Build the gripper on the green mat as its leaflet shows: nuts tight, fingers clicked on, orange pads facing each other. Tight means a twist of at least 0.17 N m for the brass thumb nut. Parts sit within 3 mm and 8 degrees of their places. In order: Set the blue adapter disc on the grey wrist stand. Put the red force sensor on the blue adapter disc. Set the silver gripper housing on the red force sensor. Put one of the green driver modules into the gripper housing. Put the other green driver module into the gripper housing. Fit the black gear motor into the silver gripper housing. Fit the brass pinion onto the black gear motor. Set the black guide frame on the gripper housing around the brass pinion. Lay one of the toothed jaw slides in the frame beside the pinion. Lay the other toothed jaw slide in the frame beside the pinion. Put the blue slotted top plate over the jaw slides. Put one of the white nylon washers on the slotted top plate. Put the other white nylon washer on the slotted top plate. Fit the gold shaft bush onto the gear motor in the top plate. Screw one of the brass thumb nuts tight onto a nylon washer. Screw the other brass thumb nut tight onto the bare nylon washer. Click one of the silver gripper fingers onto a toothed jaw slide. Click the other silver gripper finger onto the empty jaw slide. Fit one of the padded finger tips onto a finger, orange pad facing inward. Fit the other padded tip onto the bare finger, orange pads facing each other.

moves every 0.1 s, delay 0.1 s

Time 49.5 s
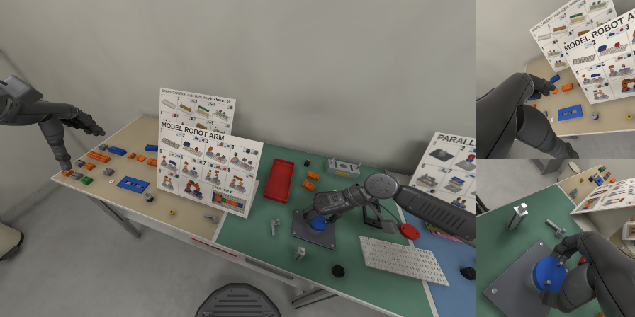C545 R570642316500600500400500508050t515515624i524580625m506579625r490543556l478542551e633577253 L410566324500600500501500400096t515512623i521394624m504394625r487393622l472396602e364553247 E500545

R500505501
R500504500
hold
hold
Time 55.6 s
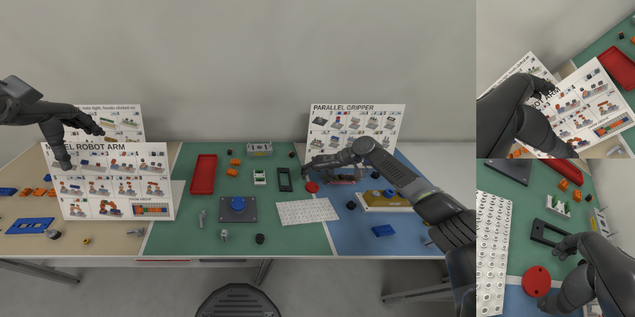C545 R581643361500600500407500536068t515505624i523589626m506588626r490540566l479539560e616588280 L410566324500600500501500400096t515512623i521394624m504394625r487393622l472396602e364553247 E500545

hold
hold
R501509499500501500500
R501518498
R500523498
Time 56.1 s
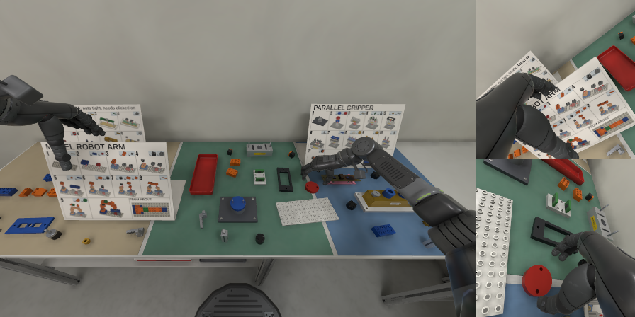C545 R581645361500600500407500537068t515505624i523589626m506588626r490540566l479539560e616588280 L410566324500600500501500400096t515512623i521394624m504394625r487393622l472396602e364553247 E500545

R500520499t500503500i500498500m500497500
R500516500t500508500i500492500m500492500
R500512500t500512500i500489500m500488500
R500506499t500511500i500489500m500488500
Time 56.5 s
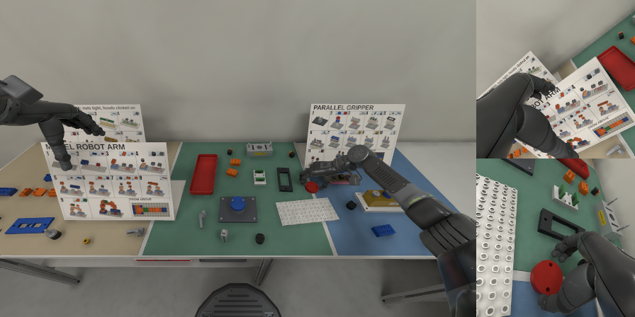C545 R581653361500600500407500537059t515510624i523584626m506583626r490540566l479539560e614592280 L410566324500600500501500400096t515512623i521394624m504394625r487393622l472396602e364553247 E500545

R500502499t500501500i500501500m500500499
Rt501510499i500497500m500498499r500500498l500500499
Rt502521496i499492498m500493497r500500497l500500497
R500500499t502527495i499487498m500488497
Rt502524495r500500497l501500497
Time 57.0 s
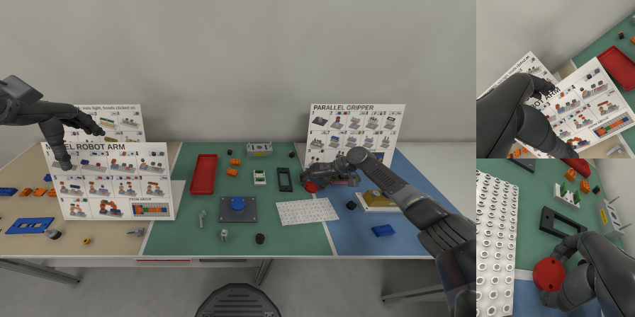C545 R581654361500600500407500537049t515515624i524580626m506579625r490540565l479539558e614592280 L410566324500600500501500400096t515512623i521394624m504394625r487393622l472396602e364553247 E500545

Rt502528494i499483498m500484497r500500497l501501498
Rl501501498
Rr500500497l500500498
R500496499t502529493m500486496l500500498
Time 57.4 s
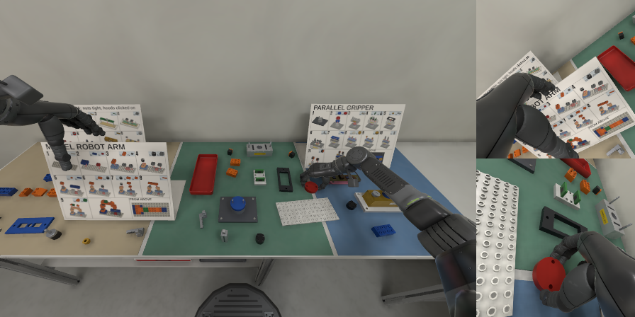C545 R581654361500600500407500537048t515515624i524579626m506577625r490540561l479540555e614592280 L410566324500600500501500400096t515512623i521394624m504394625r487393622l472396602e364553247 E500545

R500489499
R496482499r500501497l500501498e507490499
R489476497
R477477492500499500500
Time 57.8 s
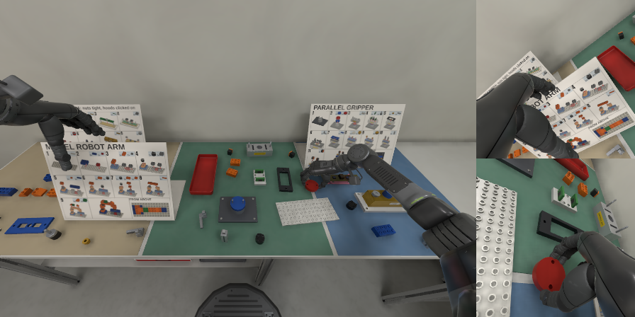C545 R580650360500600500407500537048t515515624i524579626m506577625r490541558l479541552e615591279 L410566324500600500501500400096t515512623i521394624m504394625r487393622l472396602e364553246 E500545

R464481488500498500500r500501499l500501499
R454486484500498500500
R448486483500498500500
R445486482500498500500t503529493r499501499
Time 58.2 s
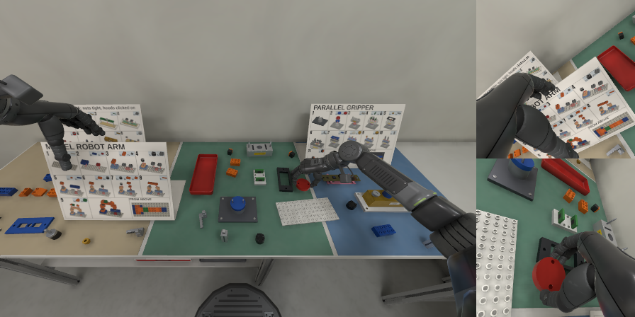C545 R565643356500600500406500535048t515515624i524579626m507577625r490542557l478542551e617589278 L410566324500600500501500400096t515512623i521394624m504394625r487393622l472396602e364553247 E500545

R444485482500498501500
R444486482500497501500
R444485482
R444485482500498500500e484502517
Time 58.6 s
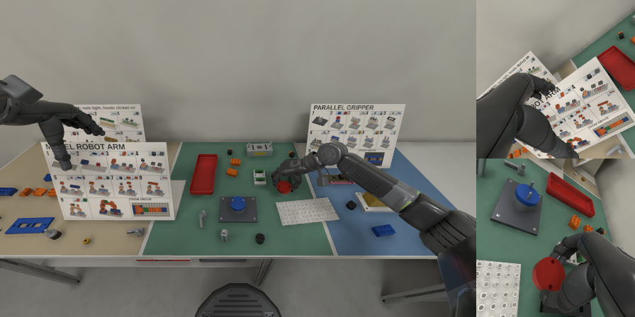C545 R543637349500600500405500532048t516515624i524579626m507577625r490542556l478542551e614591281 L410566324500600500501500400096t515512623i521394624m504394625r487393622l472396602e364553247 E500545

R444485482500498500500
R444485482500497501500
R444486481500497501500
R447486482
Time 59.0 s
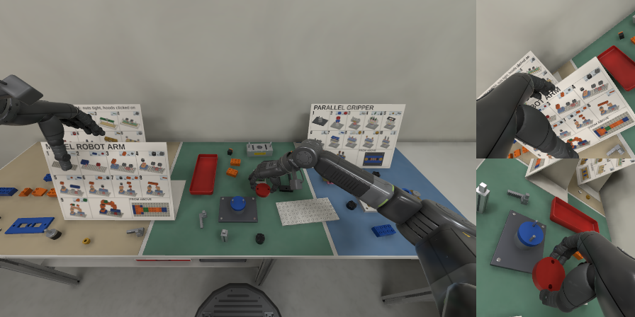C545 R521632341500600500404500529048t516515624i524579626m507577625r490542556l478542551e606592288 L410566324500600500501500400096t515512623i521394624m504394625r487393622l472396602e364553247 E500545

R451487483500498500500
R461493487500498500500
R472504490
R485510494500499500500
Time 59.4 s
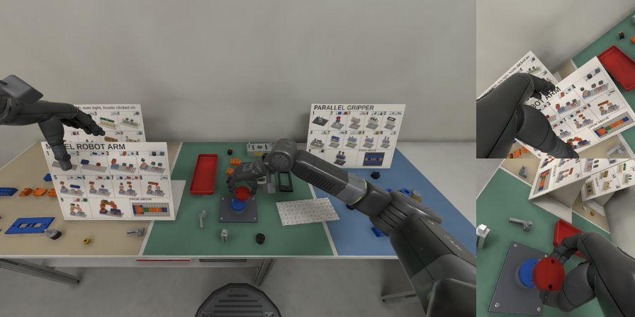C545 R503629335500600500404500526048t516515624i524579626m507577625r490542556l478542551e595594295 L410566324500600500501500400096t515512623i521394624m504394625r487393622l472396602e364553247 E500545

R493509497
hold
R500501499
hold
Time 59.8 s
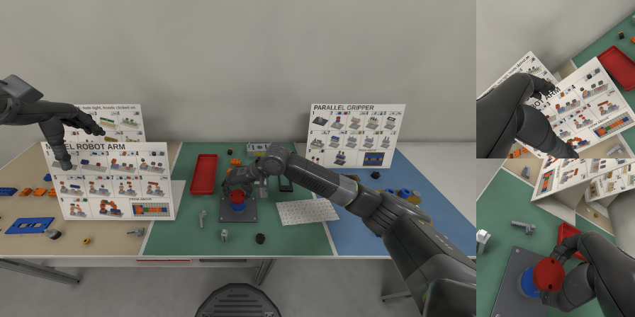C545 R500632335500600500403500526048t516515624i524579626m507577625r490542556l478542551e592596296 L411566324500600500501500400096t515512623i521394624m504394625r487393622l472396602e364553247 E500545

hold
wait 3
R502498499
hold
hold
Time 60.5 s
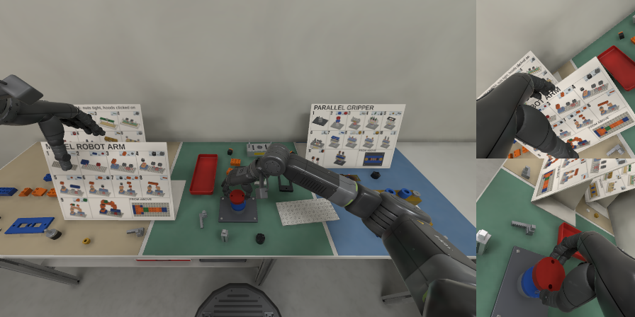C545 R500632334500600500403500526048t516515624i524579626m507577625r490542556l478542551e592596296 L410566324500600500501500400096t515512623i521394624m504394625r487393622l472396602e364553247 E500545

R501499499
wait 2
R502500499
R502502500
R502504500
R502505500
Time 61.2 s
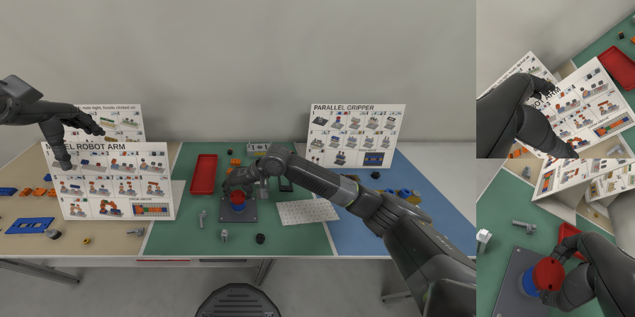C545 R500632334500600500403500526048t516515624i524579626m507577625r490542556l478542551e592596296 L410566324500600500501500400096t515512623i521394624m504394625r487393622l472396602e364553247 E500545

R502505500
R502505500
R501505500
R501505499
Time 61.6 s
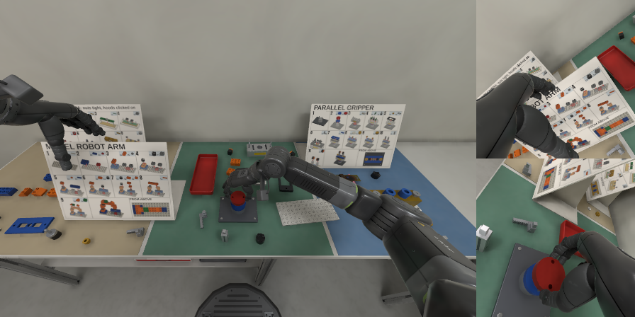C545 R501635335500600500403500526048t516515624i524579626m507577625r490542556l478542551e592597295 L410566324500600500501500400096t515512623i521394624m504394625r487393622l472396602e364553247 E500545

R500505499
R501506499
R501506499
R501505500
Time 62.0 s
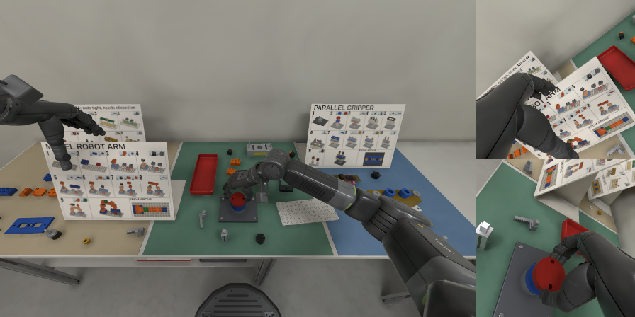C545 R500637335500600500403500526048t516515624i524579626m507577625r490542556l478542551e592598294 L410566324500600500501500400096t515512623i521394624m504394625r487393622l472396602e364553247 E500545

R501505500
R501505500
R501505499
R501503499
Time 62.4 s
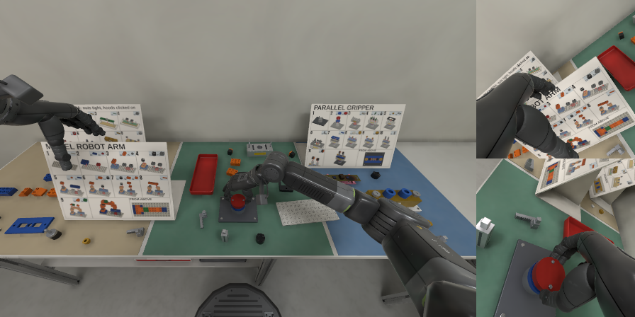C545 R501640335500600500403500526048t516515624i524579626m507577625r490542556l478542551e592599294 L410566324500600500501500400096t515512623i521394624m504394625r487393622l472396602e364553247 E500545

hold
R501500499
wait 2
Rt501515498i499492499m500493499
Rt501500500i500499500m500499500
Rt500499500i500501500m500501500
Rt500499500i500502500m500502500
Rt500499500i500502500m500502500
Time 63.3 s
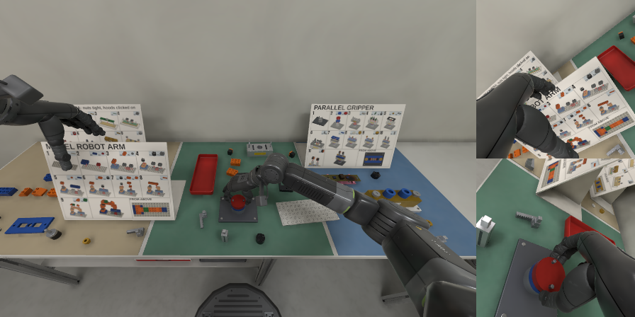C545 R501641335500600500403500526052t516513625i524580626m506578625r490542556l478542551e592600293 L410566324500600500501500400096t515512623i521394624m504394625r487393622l472396602e364553247 E500545

R501500500t500498500i500503500m500503500
Rt500492500i500507500m500507500r500500503l501498502
Rt500494500i500505500r500499504l500499503
Rt499497500r500498507l501498506
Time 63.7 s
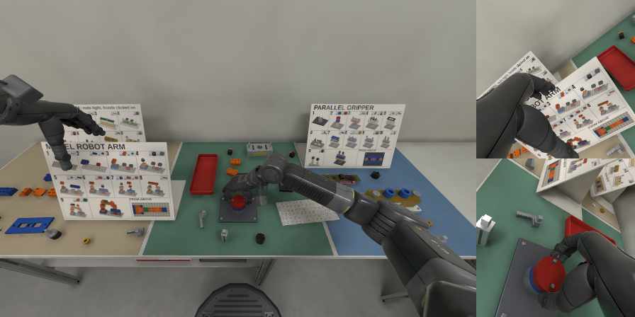C545 R501641335500600500403500526062t516508625i524586626m507584625r490542557l478541552e592600293 L410566324500600500501500400096t515512623i521394624m504394625r487393622l472396602e364553247 E500545

Ri499500500l500500504
R501494500500501501500r500500504l500500502
R501484500r500500502l500500502
R506478505500504500500r500500502
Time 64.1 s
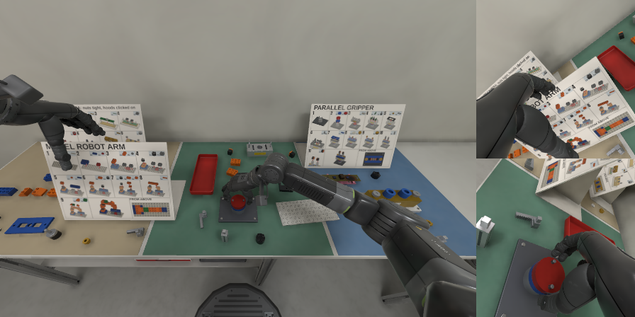C545 R501640335500600500404500527065t515507625i524587626m507586625r490540564l478540557e592600293 L410566324500600500501500400096t515512623i521394624m504394625r487393622l472396602e364553247 E500545

R513480512500508500500r500500502
R520487520500513500500t500496500i500504500m500504500l501500501
R525493524500516500500
R528497527500518500500l500499501
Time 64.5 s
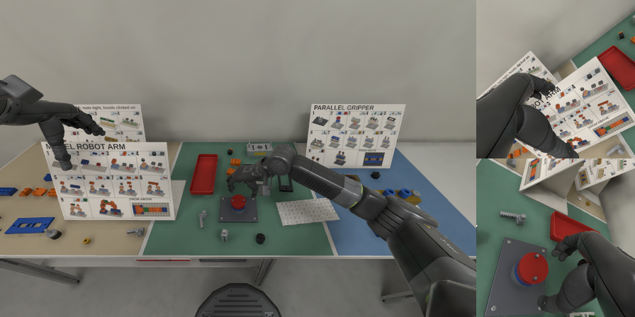C545 R506633340500600500408500538068t515505625i523589626m507588625r490540566l479540559e595597294 L410566324500600500501500400096t515512623i521394624m504394625r487393622l472396602e364553247 E500545

R528499528500519500500l500499501
R527499528500519500500
R527498527500519500500
R528498528501519500500e507494499
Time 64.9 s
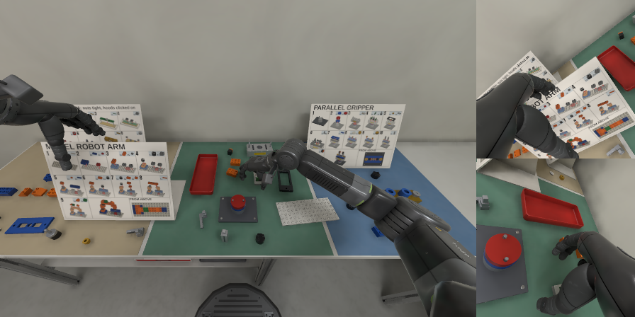C545 R516633351500600500420500560072t515503625i523590626m507590625r490540566l478539560e598596292 L410566324500600500501500400096t515512623i521394624m504394625r487393622l472396602e364553247 E500545

R528498527501518500500
R527498527500518499500
R526497526500517500500
R523497523500515500500
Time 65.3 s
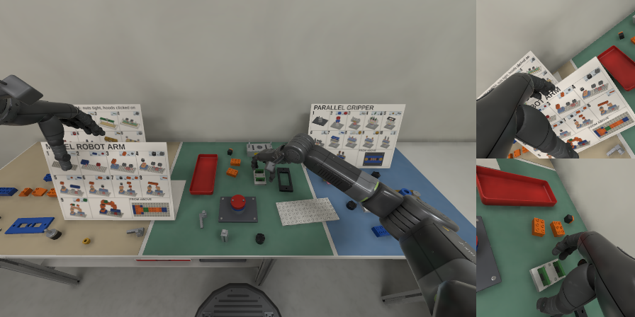C545 R526633362500600499438500578072t515503625i523590626m507590625r490540566l478539560e600594292 L410566324500600500501500400096t515512623i521394624m504394625r487393622l472396602e364553247 E500545

R520498519501513500500
R514499513501510499500
R507499506
R503499501500501500500
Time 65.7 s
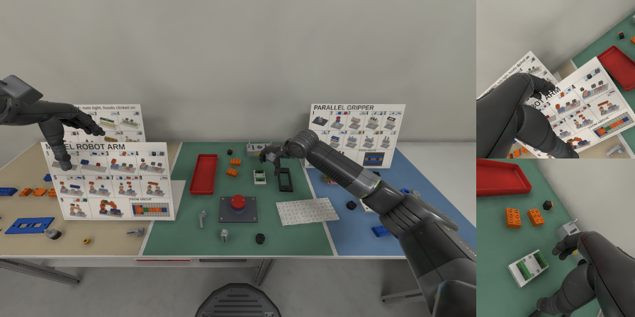C545 R533632369500600500451500587072t515503625i523590626m507590625r490540566l478539560e600593293 L410566324500600500501500400096t515512623i521394624m504394625r487393622l472396602e364553246 E500545

R501499499
hold
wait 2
B500498504
B499491517
